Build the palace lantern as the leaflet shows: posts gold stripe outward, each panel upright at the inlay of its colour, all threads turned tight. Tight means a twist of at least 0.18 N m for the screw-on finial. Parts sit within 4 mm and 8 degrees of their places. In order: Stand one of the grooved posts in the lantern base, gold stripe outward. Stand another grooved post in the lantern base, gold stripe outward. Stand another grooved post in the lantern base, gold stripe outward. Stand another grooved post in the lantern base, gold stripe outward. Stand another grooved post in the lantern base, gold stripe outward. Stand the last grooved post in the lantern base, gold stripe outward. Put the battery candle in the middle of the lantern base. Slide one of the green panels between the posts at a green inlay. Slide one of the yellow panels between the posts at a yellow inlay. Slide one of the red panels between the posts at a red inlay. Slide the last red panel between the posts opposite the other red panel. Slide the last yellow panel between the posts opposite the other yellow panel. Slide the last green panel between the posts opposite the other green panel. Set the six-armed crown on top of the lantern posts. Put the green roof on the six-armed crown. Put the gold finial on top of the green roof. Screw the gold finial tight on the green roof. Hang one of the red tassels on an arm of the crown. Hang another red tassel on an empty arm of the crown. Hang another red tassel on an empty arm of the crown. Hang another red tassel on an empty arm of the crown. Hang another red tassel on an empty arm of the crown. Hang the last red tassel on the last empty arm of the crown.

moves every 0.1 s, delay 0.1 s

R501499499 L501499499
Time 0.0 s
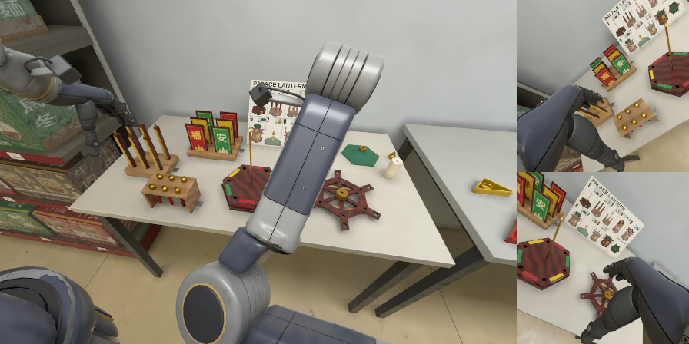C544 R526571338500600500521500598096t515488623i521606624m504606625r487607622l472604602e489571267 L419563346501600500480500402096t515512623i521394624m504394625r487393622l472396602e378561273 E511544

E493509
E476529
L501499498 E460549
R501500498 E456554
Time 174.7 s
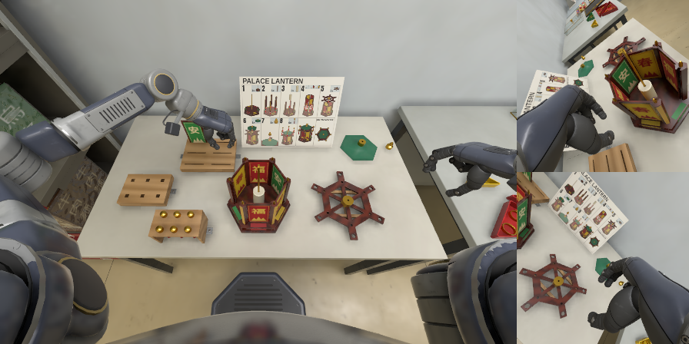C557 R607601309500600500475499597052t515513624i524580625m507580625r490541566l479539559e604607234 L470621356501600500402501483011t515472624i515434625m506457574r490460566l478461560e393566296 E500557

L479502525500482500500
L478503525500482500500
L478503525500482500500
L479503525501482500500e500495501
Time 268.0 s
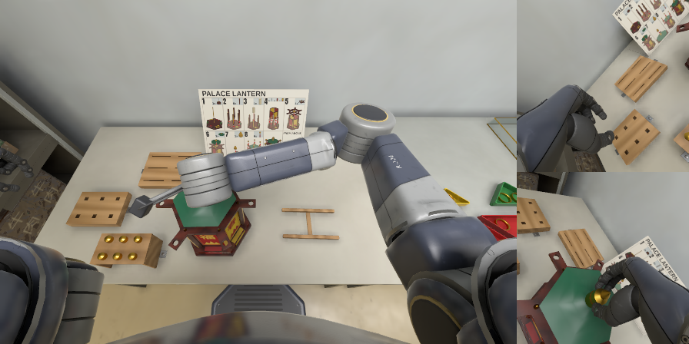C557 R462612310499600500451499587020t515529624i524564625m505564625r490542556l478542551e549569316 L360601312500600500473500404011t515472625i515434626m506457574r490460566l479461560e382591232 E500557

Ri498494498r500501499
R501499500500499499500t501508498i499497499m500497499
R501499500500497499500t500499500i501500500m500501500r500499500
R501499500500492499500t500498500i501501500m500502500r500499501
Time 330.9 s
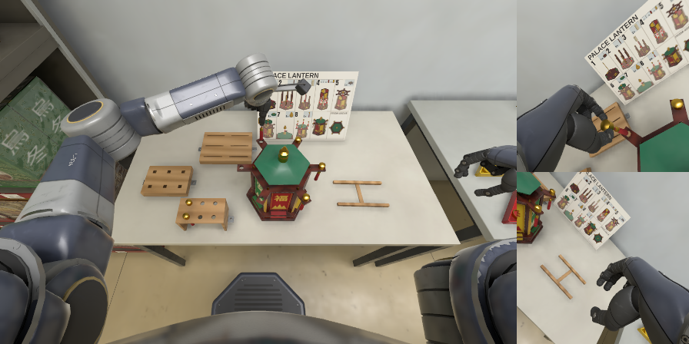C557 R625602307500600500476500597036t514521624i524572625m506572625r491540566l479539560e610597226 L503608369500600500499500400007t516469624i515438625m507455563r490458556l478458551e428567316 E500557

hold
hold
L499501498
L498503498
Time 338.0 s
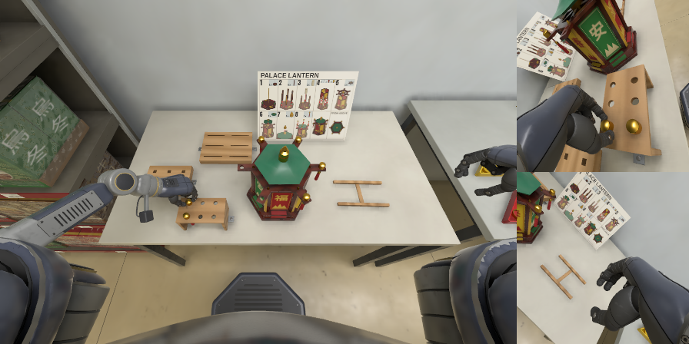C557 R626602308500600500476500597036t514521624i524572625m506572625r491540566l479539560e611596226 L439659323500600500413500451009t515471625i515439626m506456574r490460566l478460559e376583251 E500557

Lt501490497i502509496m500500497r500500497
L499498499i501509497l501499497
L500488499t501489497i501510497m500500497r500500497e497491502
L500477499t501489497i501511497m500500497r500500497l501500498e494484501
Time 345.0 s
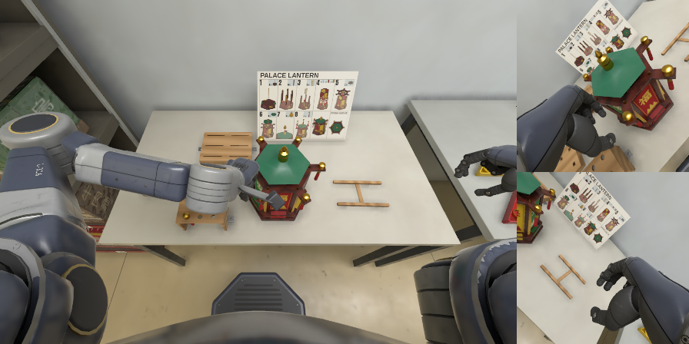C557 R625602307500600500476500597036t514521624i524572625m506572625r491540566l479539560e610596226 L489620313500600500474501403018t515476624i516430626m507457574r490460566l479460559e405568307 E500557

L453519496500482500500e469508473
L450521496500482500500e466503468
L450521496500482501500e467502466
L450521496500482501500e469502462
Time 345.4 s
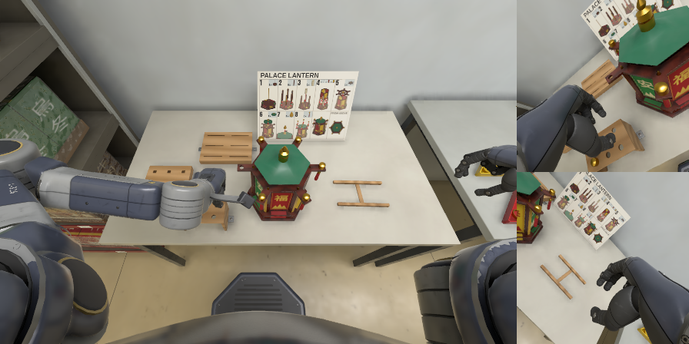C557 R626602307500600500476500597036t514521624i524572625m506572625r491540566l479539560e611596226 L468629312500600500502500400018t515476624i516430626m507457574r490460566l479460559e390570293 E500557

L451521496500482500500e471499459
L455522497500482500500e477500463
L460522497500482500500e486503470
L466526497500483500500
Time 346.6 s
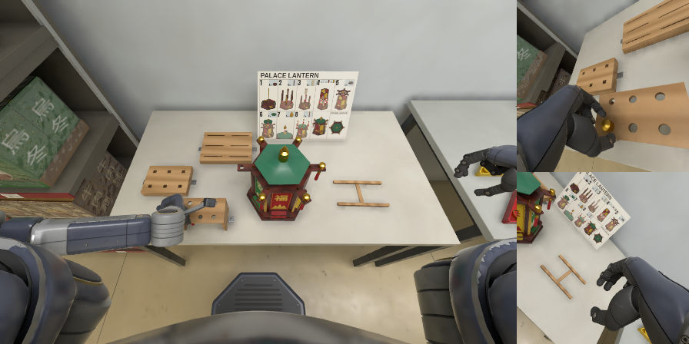C557 R626602307500600500476500597036t514521624i524572625m506572625r491540566l479539560e611596226 L439659311500600500549500413018t515476624i516430626m507457574r490460566l479460559e380581271 E500557

hold
L500500499t500496500i500505500
hold
Li500505500
Lt500496500i500506500
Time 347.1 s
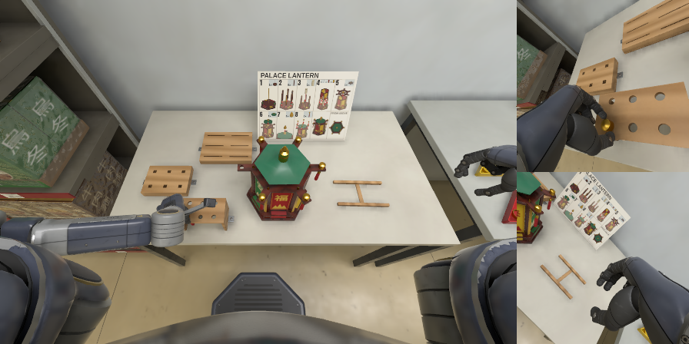C557 R626602307500600500476500597036t514521624i524572625m506572625r491540566l479539560e611596226 L439659311500600500549500413012t516473624i516434626m507457574r490460566l479460559e380581271 E500557

Lt499497500i500505500
Lt499497500i500506500
Lt499500500i500503499
Lt501495499i501506498m500500499r500500499l500500499
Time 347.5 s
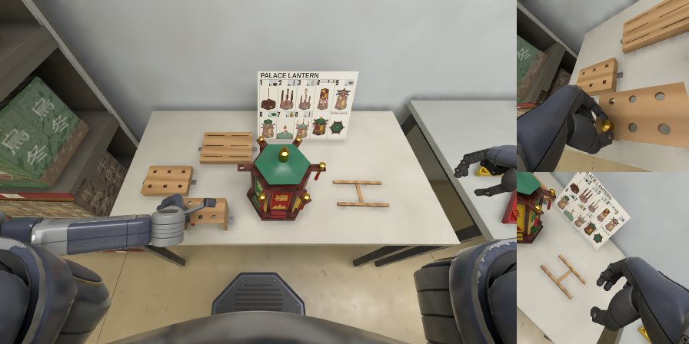C557 R626602307500600500476500597036t514521624i524572625m506572625r491540566l479539560e611596226 L439659311500600500549500413009t515471624i515438626m507457574r490460566l479460559e380581271 E500557

Lt501492498i501508497m500500497r500500497l500500497
Lt501491498l501500497
L499493499t501491498i501508498m500500497r500500497
L499481499t501491498m500500497r500500497l501499498
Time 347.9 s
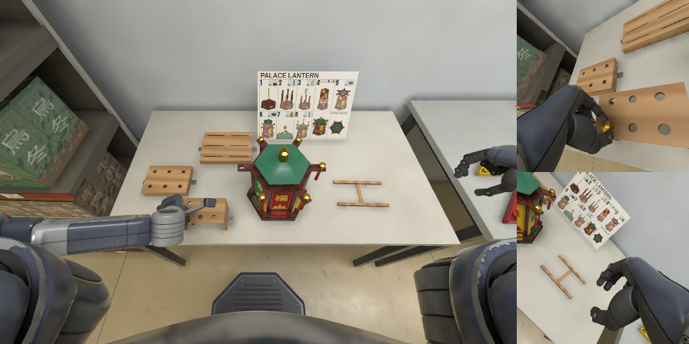C557 R626602307500600500476500597036t514521624i524572625m506572625r491540566l479539560e611596226 L439658311500600500549500413008t515471624i515439625m507457571r491460563l479460556e380580271 E500557

L500472499i501509498m500500497l500500498
L499467499t501491497m500500497r500500497l500500498e494484500
L499465499t501490497m500500497r500500497l500500498e495482501
L500464499m500500497l500499498e495483501
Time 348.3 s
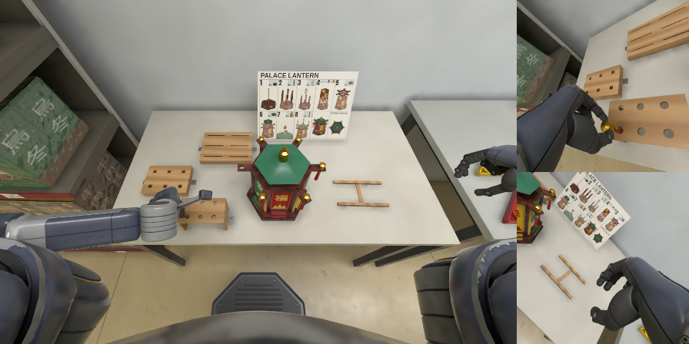C557 R626603308500600500476500597036t514521624i524572625m506572625r491540566l479539560e611596226 L439644311500600500549500413007t515470624i515439626m507456568r491460559l479460554e378574270 E500557

L505465502500502500500i502510496m500500497r499499498l500499498e499487506
L514466509500505500500t501489497i502511496m500500497l500499498e505493516
L524468516500508500500e511494529
L533471522500511500500m500499498r500499499l500499499e517494538
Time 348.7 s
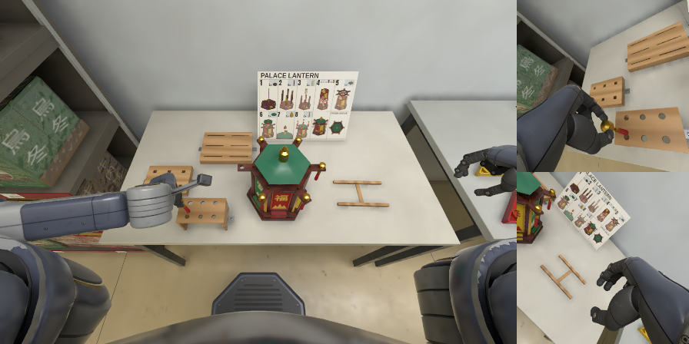C557 R626602308500600500476500597036t514521624i524572625m506572625r491540566l479539560e611596226 L445628315500600500543500410007t515470624i516440625m507456564r490459557l478459552e380570277 E500557

L537473525500513500500e522493540
L539474525500513500500e525492539
L539474525501512500500r500498499e527490537
L539474525501511500500e527488534
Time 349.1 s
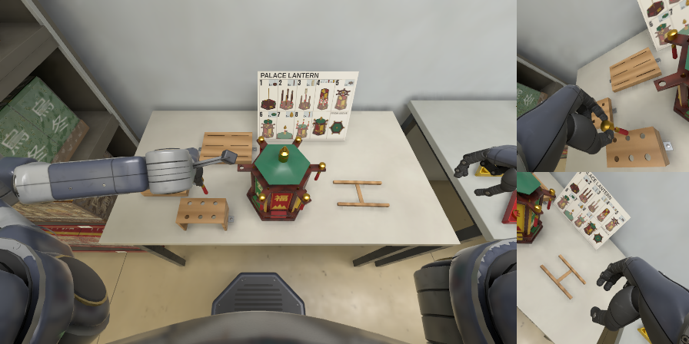C557 R626603307500600500476500597036t514521624i524572625m506572625r491540566l479539560e610596226 L462617326499600500525500403007t515470624i516440625m507455563r490458556l478458551e391566294 E500557

L539474525500512499500e528487529
L539474526500513499500e527486525
L536479525501512500500e524490521
L532487521501511499500e523493516
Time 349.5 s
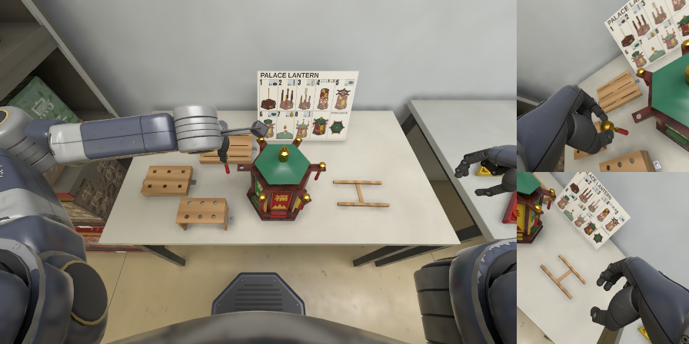C557 R626602307500600500476500597036t514521624i524572625m506572625r491540566l479539560e610596226 L482605339499600500504500400007t515470624i516440625m507455563r490457556l478458551e403560306 E500557

L522498514501508499500
L509508506
L500510500500501500500
L498505498
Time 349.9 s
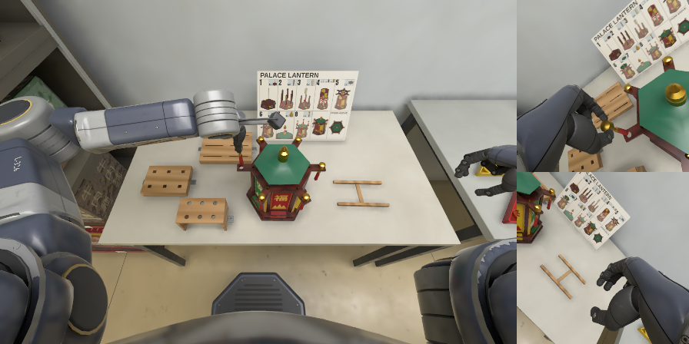C557 R625602307500600500476500597036t514521624i524572625m506572625r491540566l479539560e610596226 L486608341500600500499500400007t515470624i516440625m507455563r490457556l478458551e407561309 E500557

hold
L499500499501500499500
hold
hold
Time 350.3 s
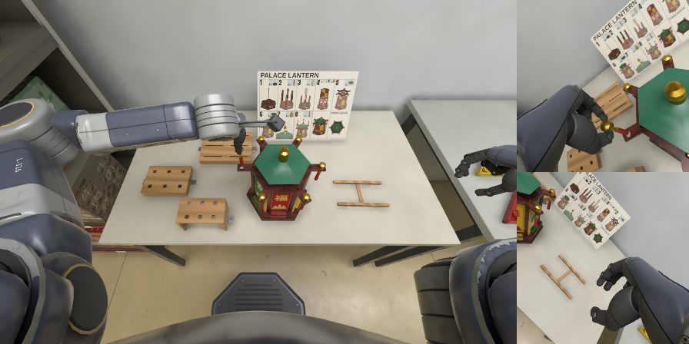C557 R626602307500600500476500597036t514521624i524572625m506572625r491540566l479539560e610596226 L486608342500600500499500400007t515470624i516440625m507455563r490457556l478458551e407561308 E500557

L497501499
L497503498
L498503498
L498503499t502489497
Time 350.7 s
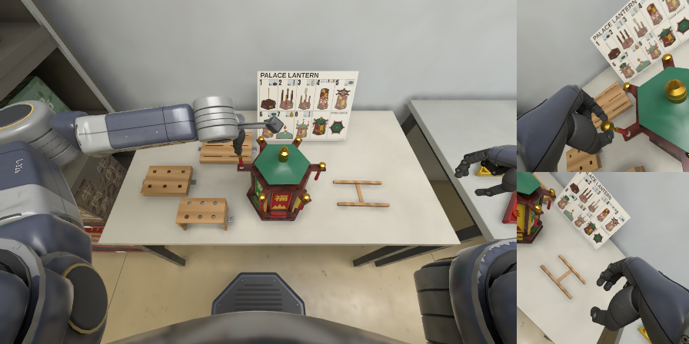C557 R626602307500600500476500597036t514521624i524572625m506572625r491540566l479539560e611596226 L486609341500600500499500400007t515470624i516440625m507455563r490457556l478458551e407562308 E500557

L498504499
L499505499
L499504499
L499501499
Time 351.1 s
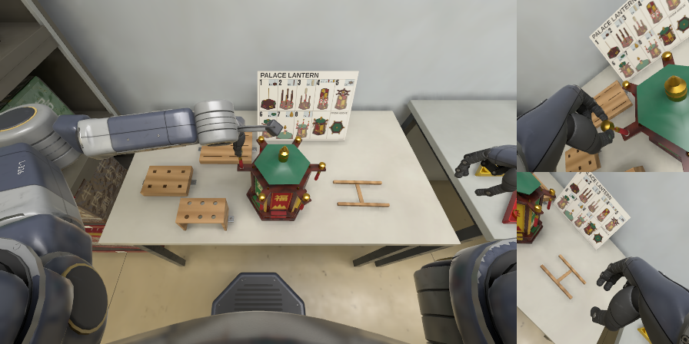C557 R626602307500600500476500597036t514521624i524572625m506572625r491540566l479539560e610596226 L486611341500600500499500400008t516470624i516440625m507455563r490457556l478458551e406563308 E500557

hold
hold
hold
L499509499
L499520499500500501500
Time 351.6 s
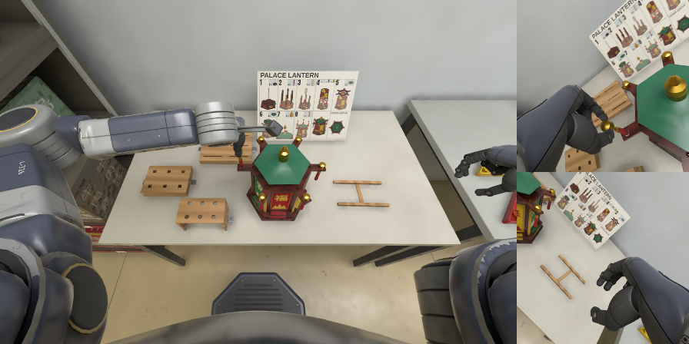C557 R626602307500600500476500597036t514521624i524572625m506572625r491540566l479539560e610596226 L486613342500600500499500400008t516470624i516440625m507455563r490457556l478458551e406564308 E500557

L500526499e503510500
L500528499500500501500e503510500
L500526499e503512499
L500522499e502510499
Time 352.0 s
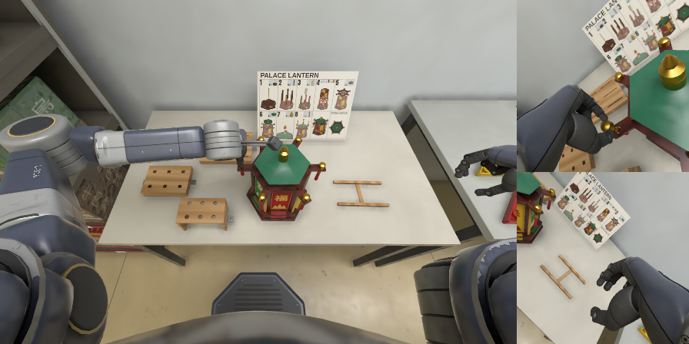C557 R626602307500600500476500597036t514521624i524572625m506572625r491540566l479539560e610596226 L486625342498600500499500400008t516470624i516440625m507455563r490457556l478458551e408569308 E500557

L499515499500500500500e502507499
L499510498
L499504499
hold
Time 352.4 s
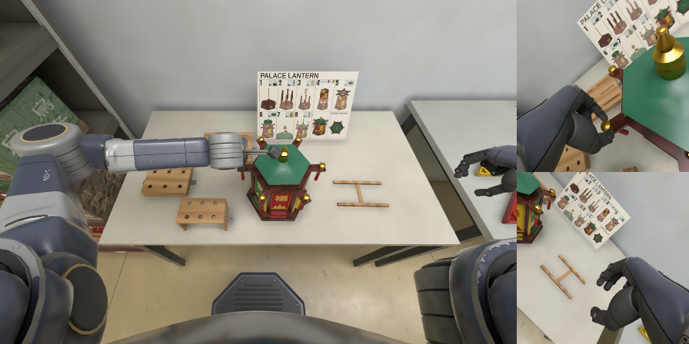C557 R626603307500600500476500597036t514521624i524572625m506572625r491540566l479539560e610597226 L486630342498600500499500400008t516470624i516440625m507455563r490457556l478458551e408572307 E500557

hold
hold
hold
Lt501491498i501508498
Lt500497499i500503499
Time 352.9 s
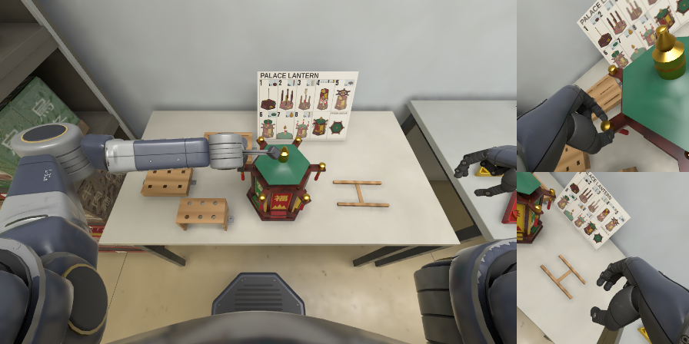C557 R626603307500600500476500597036t514521624i524572625m506572625r491540566l479539560e610597226 L486630342498600500499500400008t516470624i516439625m507455563r490457556l478458551e408572307 E500557

Lt500501500i500499500
Lt500502500i500498500
Lt500503500i500497500
Lt500504500i500496500
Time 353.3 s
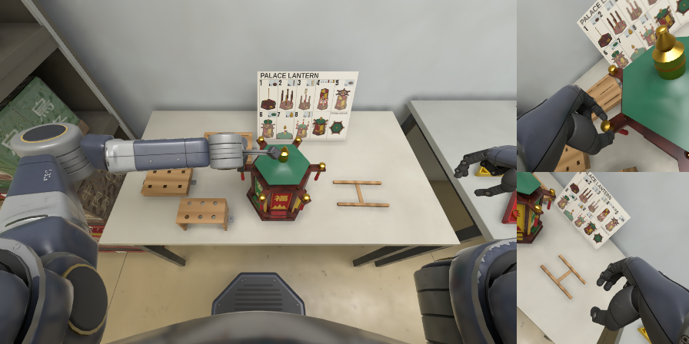C557 R626603307500600500476500597036t514521624i524572625m506572625r491540566l479539560e610597226 L486630342498600500499500400012t516473624i516436626m507455563r490457556l478458551e408572307 E500557

Lt500505500i500494500m500501505r500502504l501502502
Lt500503500m500501504r500501503l500501503
Lm499500507r500502507l501502506
Lm499500506
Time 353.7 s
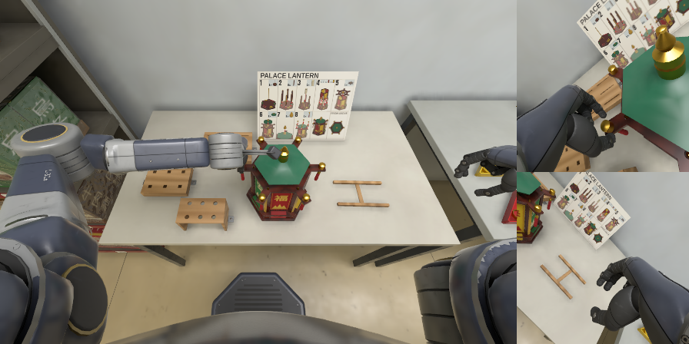C557 R626603307500600500476500597036t514521624i524572625m506572625r491540566l479539560e610597226 L486630342498600500499500400018t516476624i516431626m507456568r490459560l478460554e408572307 E500557

L499498499t499500500m499500506r500500504l500501502
L499488498m500500502r500500502l500500502
L496477497i499500500m500500502r500500502
L483472493e483484493
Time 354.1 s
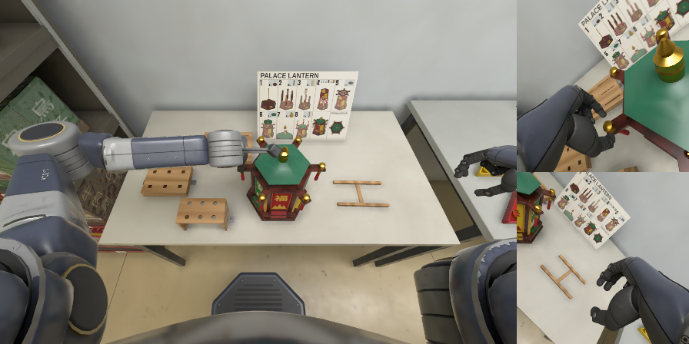C557 R626603307500600500476500597036t514521624i524572625m506572625r491540566l479539560e610597226 L486625341498600500499500400018t515476624i516431626m506456573r490459564l479461558e407570307 E500557

L470472487r500500502l500500501e473483484
L461475483m500500501e463485474
L457479482l500500501e462487467
L457481482e463488462
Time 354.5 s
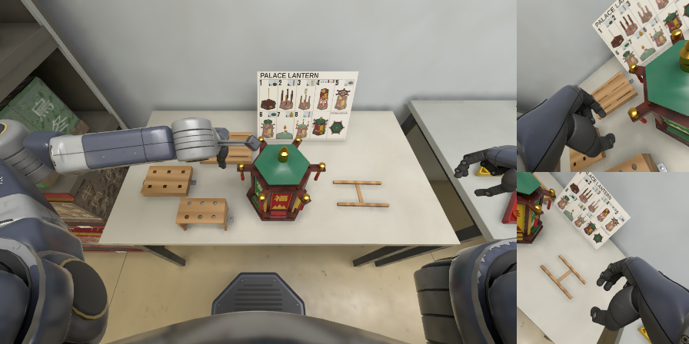C557 R626603307500600500476500597036t514521624i524572625m506572625r491540566l479539560e610597226 L470614335499600500499500400018t515476624i515430626m506457574r490459566l478461559e392563296 E500557

L461483483e466490460
L470486486
L480491490
L490495495
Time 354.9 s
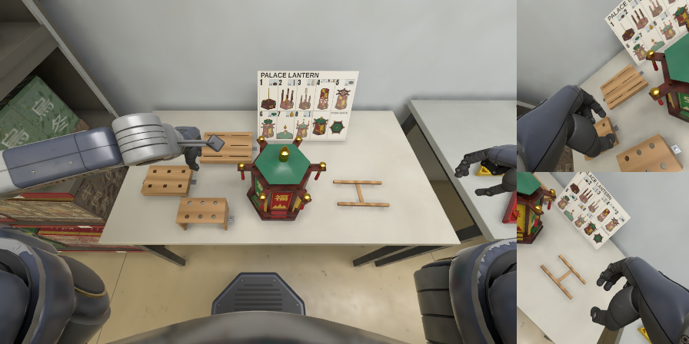C557 R626602307500600500476500597036t514521624i524572625m506572625r491540566l479539560e611596226 L457607330499600500499500400018t515476624i515430626m506457574r490459566l478461559e381559282 E500557

hold
hold
hold
hold
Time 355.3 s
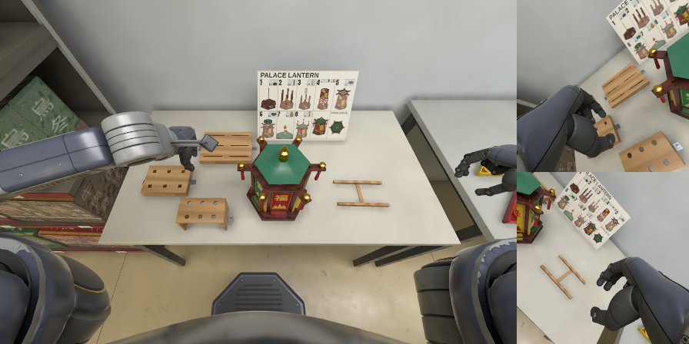C557 R626602307500600500476500597036t514521624i524572625m506572625r491540566l479539560e611596226 L456607329499600500499500400018t515476624i515430626m506457574r490459566l478461559e380559281 E500557

hold
hold
hold
hold
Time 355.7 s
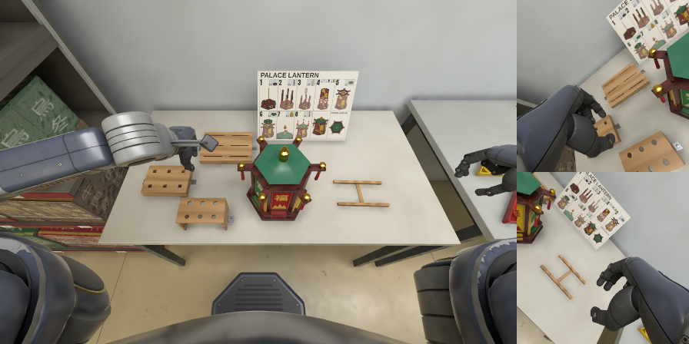C557 R626602307500600500476500597036t514521624i524572625m506572625r491540566l479539560e611596226 L456607329499600500499500400018t515476624i515430626m506457574r490459566l478461559e380559281 E500557

hold
hold
hold
hold
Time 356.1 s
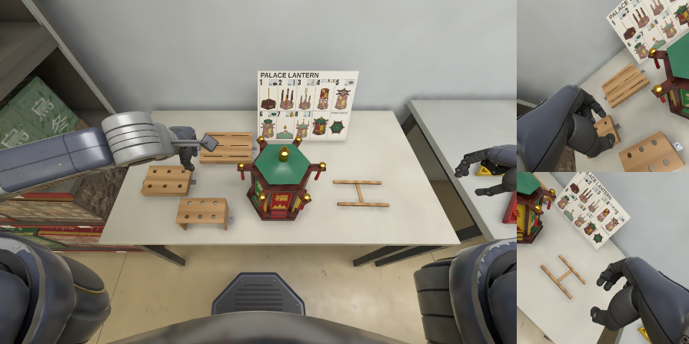C557 R626602307500600500476500597036t514521624i524572625m506572625r491540566l479539560e611596226 L456607329499600500499500400018t515476624i515430626m506457574r490459566l478461559e380559281 E500557

done
